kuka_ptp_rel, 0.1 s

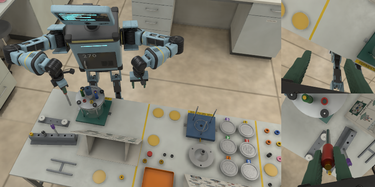R joints 130 41 -96 106 111 -95 -59, 429 -179 392, 0 0 -100, 82 57 0, 20. L joints 125 61 -96 120 -75 95 -120, 388 279 339, 0 0 -100, 1 -100 0, 60. Torso joints 486. Base. Camera 1319 226 1539, -59 4 -81, 7 100 0

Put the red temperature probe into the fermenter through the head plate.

R: PTP_REL {A1 -0.20, A2 -2.22, A3 0.59, A4 0.96, A5 0.52, A6 0.85, A7 0.03}
R: GRIP(0.0)
L: PTP_REL {A1 -0.25, A2 -0.05, A3 -0.16, A4 -0.07, A5 -0.12, A6 -0.15, A7 -0.05}
SET_torso({t1 0.9})
